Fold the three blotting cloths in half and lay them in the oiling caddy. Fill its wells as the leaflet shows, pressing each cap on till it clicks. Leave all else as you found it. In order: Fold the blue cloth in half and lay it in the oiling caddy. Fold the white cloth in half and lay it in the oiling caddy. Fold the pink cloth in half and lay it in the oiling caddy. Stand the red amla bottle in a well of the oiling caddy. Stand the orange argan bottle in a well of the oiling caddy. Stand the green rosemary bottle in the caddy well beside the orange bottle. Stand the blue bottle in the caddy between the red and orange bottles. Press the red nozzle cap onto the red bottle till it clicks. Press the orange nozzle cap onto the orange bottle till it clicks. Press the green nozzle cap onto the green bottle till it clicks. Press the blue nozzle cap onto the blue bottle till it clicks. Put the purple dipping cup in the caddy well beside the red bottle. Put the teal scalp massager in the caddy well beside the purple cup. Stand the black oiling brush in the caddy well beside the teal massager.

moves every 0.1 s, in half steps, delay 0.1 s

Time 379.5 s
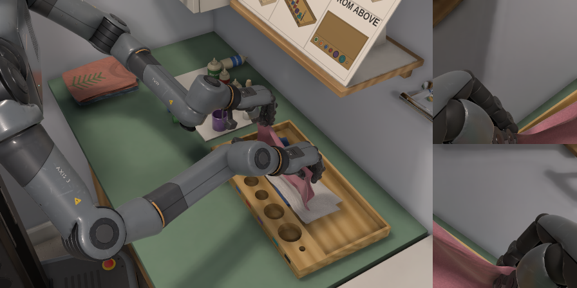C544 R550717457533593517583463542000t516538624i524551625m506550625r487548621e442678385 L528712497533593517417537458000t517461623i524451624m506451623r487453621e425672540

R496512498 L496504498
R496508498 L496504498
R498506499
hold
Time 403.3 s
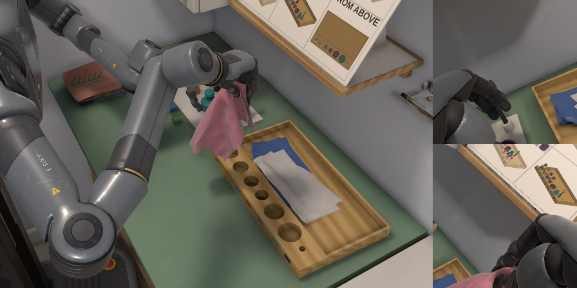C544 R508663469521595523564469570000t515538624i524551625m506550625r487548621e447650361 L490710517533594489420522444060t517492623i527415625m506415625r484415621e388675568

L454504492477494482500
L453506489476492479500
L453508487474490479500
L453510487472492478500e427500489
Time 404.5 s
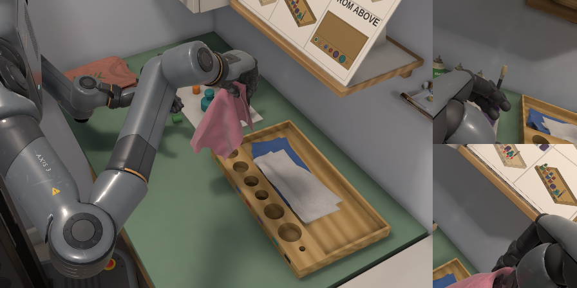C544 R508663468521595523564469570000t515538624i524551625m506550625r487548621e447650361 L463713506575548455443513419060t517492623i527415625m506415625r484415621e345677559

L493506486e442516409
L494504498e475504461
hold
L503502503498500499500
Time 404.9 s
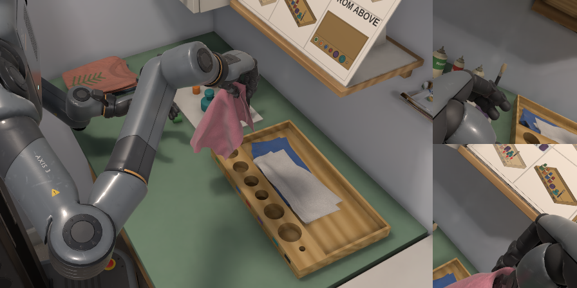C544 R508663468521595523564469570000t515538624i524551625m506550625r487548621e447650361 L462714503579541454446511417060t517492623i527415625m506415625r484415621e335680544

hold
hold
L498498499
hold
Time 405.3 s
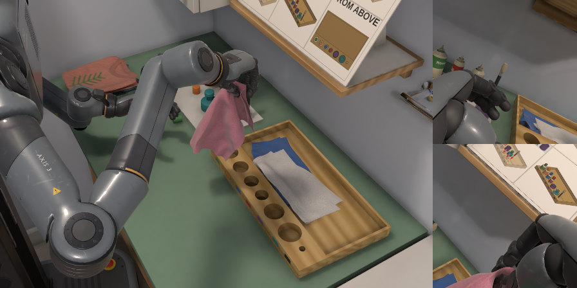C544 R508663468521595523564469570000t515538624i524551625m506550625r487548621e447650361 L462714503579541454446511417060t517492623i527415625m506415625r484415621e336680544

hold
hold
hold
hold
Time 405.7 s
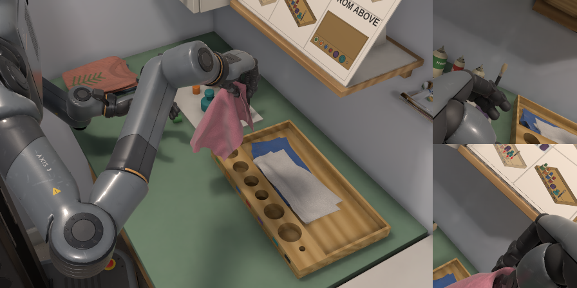C544 R508663469521595523564469570000t515538624i524551625m506550625r487548621e447650361 L462714503579541454446511417060t517492623i527415625m506415625r484415621e335680545

hold
hold
hold
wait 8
L500502500501500503500
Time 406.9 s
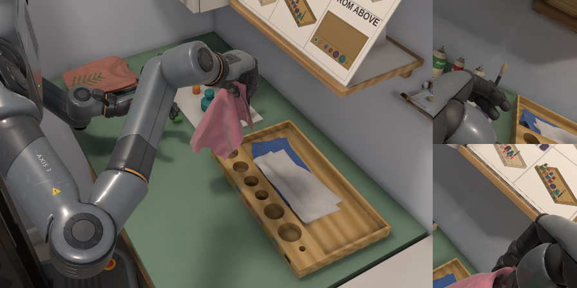C544 R508663468521595523564469570000t515538624i524551625m506550625r487548621e447650361 L462714503579541454446511417060t517492623i527415625m506415625r484415621e335680545

L502506501500502504500
L503510499500504506500
L503514499498504510500
L503516499497506512500
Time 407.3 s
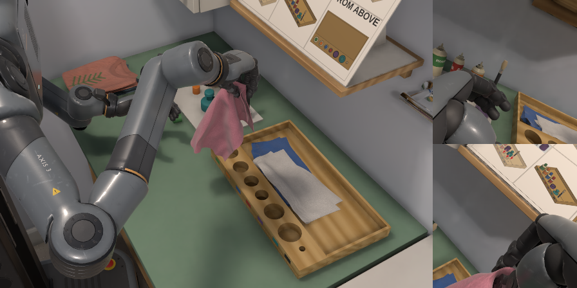C544 R508663468521595523564469570000t515538624i524551625m506550625r487548621e447650361 L462716503577543453444509418060t517492623i527415625m506415625r484415621e336680544

L503518497497508512500
L504520495497510514500
L501522492496514516500e507502505
L500522489494516515500e506502502
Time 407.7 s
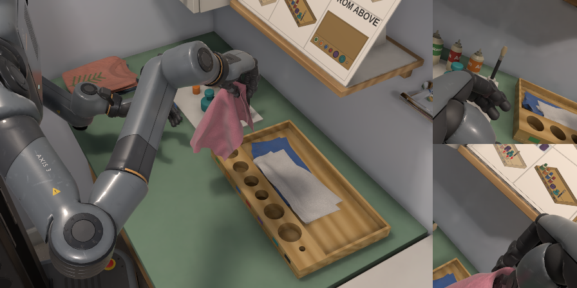C544 R508663468521595523564469570000t515538624i524551625m506550625r487548621e447650361 L463719503571548448440503420060t517492623i527415625m506415625r484415621e336681544

L501520487493518512500e506502500
L501518483491520511500e506502500
L500514478490522509500e507504503
L501508477488524504500e507504503
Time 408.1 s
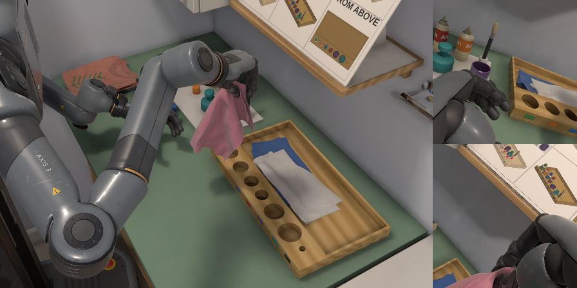C544 R508663468521595523564469570000t515538624i524551625m506550625r487548621e447650361 L463725499556552435428490431060t517492623i527415625m506415625r484415621e338681545

L501502477487522501500e507504503
L501498477486522497500e507502503
L502492475484520491500e507502503
L503486477484518487500e508504501
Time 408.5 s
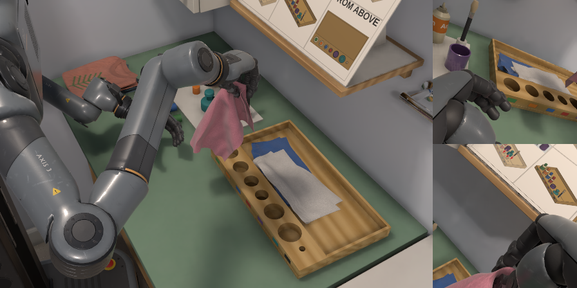C544 R508663468521595523564469570000t515538624i524551625m506550625r487548621e447650361 L462725493543544421417484446060t517492623i527415625m506415625r484415621e340682545

L506482481483514484500e508504501
L508478486482510482500e510504502
L510476491484506481500
L512476496485500479500
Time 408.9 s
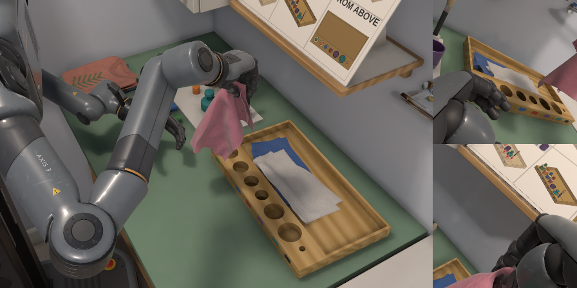C544 R508663468521595523564469570000t515538624i524551625m506550625r487548621e447650361 L463721488538528412410488458060t517492623i527415625m506415625r484415621e341683545

L513478499485494479500e507504499
L514478503489490480500e506502500
L515480506490486483500e506502500
L513486510491484485500e506504500
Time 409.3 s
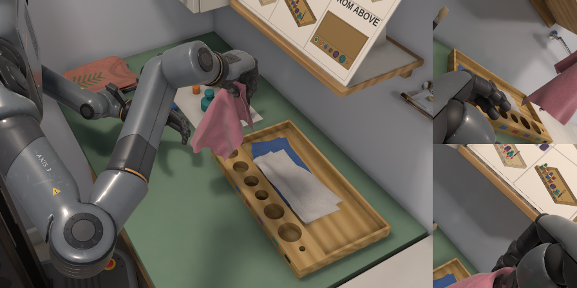C544 R508663468521595523564469570000t515538624i524551625m506550625r487548621e447650361 L467715488544512411410498456060t517492623i527415625m506415625r484415621e344684546

L514490512494482489500e506504500
L514494514497480492500e506502500
L512498513497480497500e506502500
L511502511498482499500e506502500
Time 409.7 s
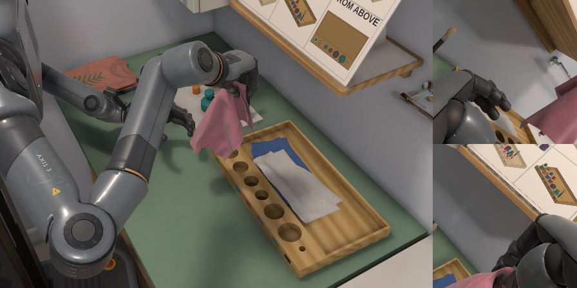C544 R508663468521595523564469570000t515538624i524551625m506550625r487548621e447650361 L470712491557502418418504443060t517492623i527415625m506415625r484415621e345684546

L511504511500482500500e507502499
L507506509499484502500e504502500
L505508509500486504500e504502500
L505508509500488504500e503502499
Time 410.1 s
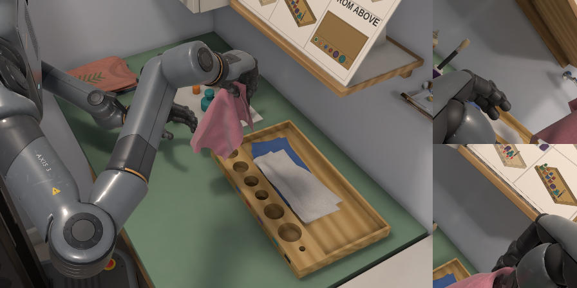C544 R508663468521595523564469570000t515538624i524551625m506550625r487548621e447650361 L473713493567502426426503433060t517492623i527415625m506415625r484415621e347685546

L504506506500490504500e503502499
L501506503500494504500
L501504503500496504500e502500501
Le503500503
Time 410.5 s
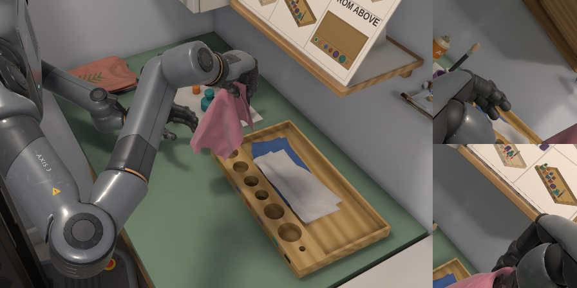C544 R508663468521595523564469570000t515538624i524551625m506550625r487548621e447650361 L474715495573504431431501427060t517492623i527415625m506415625r484415621e347685546

hold
L500502500
hold
hold
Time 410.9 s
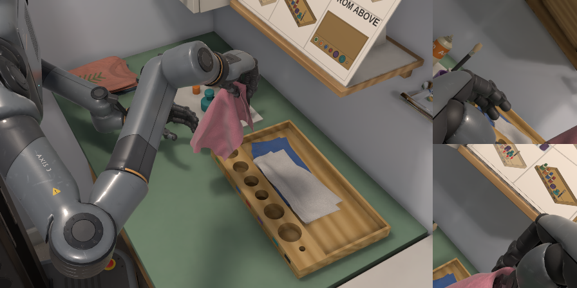C544 R508663468521595523564469570000t515538624i524551625m506550625r487548621e447650361 L474715495573505432432500427060t517492623i527415625m506415625r484415621e347685546

L506500496t500497501m500501500r500501500
L511502494498502499500t500493501i500504500m500505500r500505500
L519504491499504497500
L525506487499506497500t500496500i500504500m500505500r500505500
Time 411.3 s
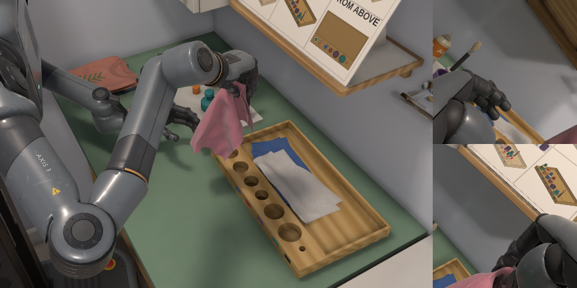C544 R508663468521595523564469570000t515538624i524551625m506550625r487548621e447650361 L475716494573505432432500427057t517489624i527415625m506416625r484416621e349686546

L529506482496508498500t500498500i500504500m500504500r500503500
L533506479496510498500t500498500i500502500m500501500
L536504476497510497500t501490498i500506499m500503499
L536502476497510497500t500499500i500501500m500501500
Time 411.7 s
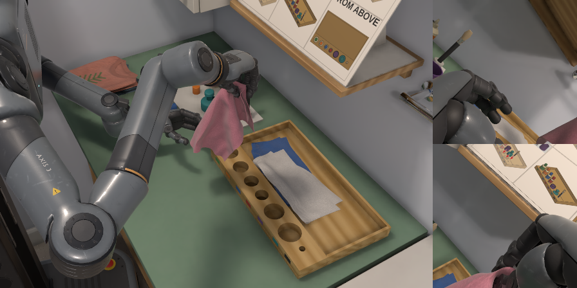C544 R508663468521595523564469570000t515538624i524551625m506550625r487548621e447650361 L481717490569502427427500431047t517485624i527420625m506421625r485421621e356688546

L535500473t500502500i500501500
L532498470500502500500
L530496469
L530494469
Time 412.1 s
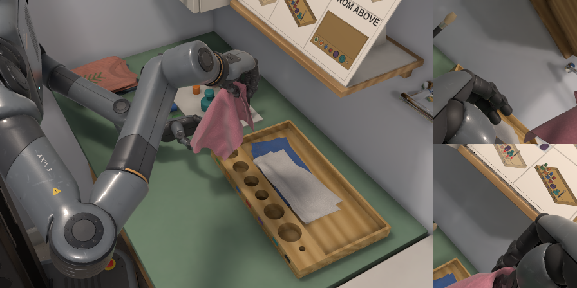C544 R508663469521595523564469570000t515538624i524551625m506550625r487548621e447650361 L489717484565500424424500435045t517483624i526422625m506422625r485421621e365691543

L523492475e522506483
L515488485
L510486491
L505486493
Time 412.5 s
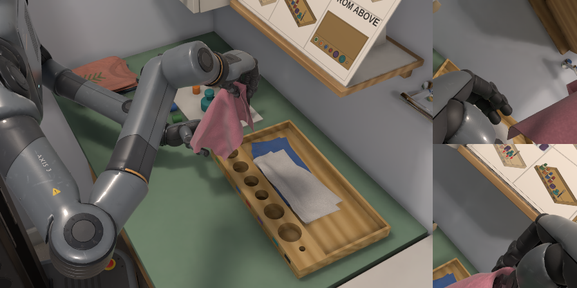C544 R509663468521595523564469570000t515538624i524551625m506550625r487548621e447650361 L494715478565500424424500435046t517484624i526422625m506422625r485421621e369693539

L502492496
hold
hold
hold
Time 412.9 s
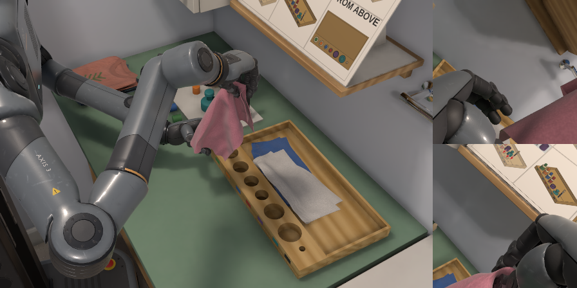C544 R508663468521595523564469570000t515538624i524551625m506550625r487548621e447650361 L495713477565500424424500435046t517484624i526422625m506422625r485421621e370693538

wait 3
Lt500499500i500501500m500501500r500501500
L500498500t500495500i500505500m500505500r500505500
L500496500
Lt500495500i500505500m500505500r500505500
L500496500t500496500i500505500m500505500r500505500
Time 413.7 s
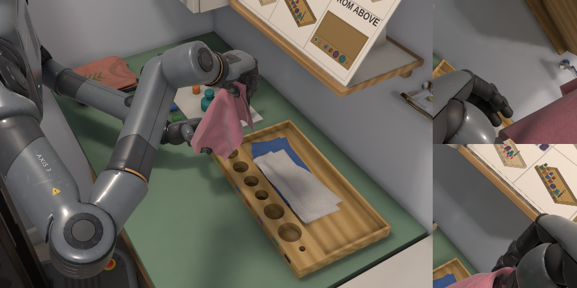C544 R508663468521595523564469570000t515538624i524551625m506550625r487548621e447650361 L495713477565500424424500435037t517480624i526426625m506427625r485425621e370693538

Lt500496500i500505500m500505500r500505500
Lt500496500i499505500m500505500r500504500
Lt500495500i499505500m500505500r500504500
Lt500495500i499505500m500505500r500504500
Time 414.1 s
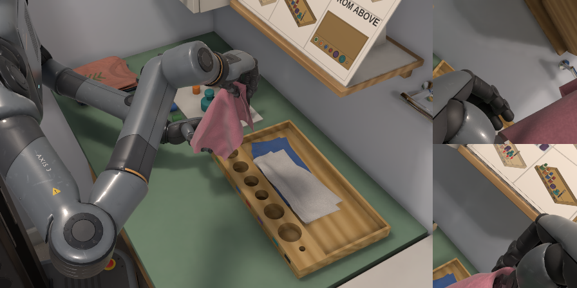C544 R508663468521595523564469570000t515538624i524551625m506550625r487548621e447650361 L495712477565500424424500435027t517476624i525432625m506432625r485431621e370693539

Lt500495500i499506500m500505500r500504500
Lt500495500i499506500m500505500r500504500
Lt500495500i499506500m500505500r500504500
Lt500495500i499506500m500505500r500504500
